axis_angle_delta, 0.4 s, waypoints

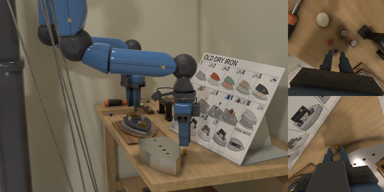R 386 -314 847, 0 0 -100, -46 -89 0, 26. L 359 218 841, 0 0 -100, 51 -86 0, 26. Base. Camera -77 -1615 1296, 25 94 -22, 97 -26 -3

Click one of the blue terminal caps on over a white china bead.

right position: 0.0 0.0 0.0
left position: 0.0 0.0 -2.4
base: 0.0 0.0 0.0
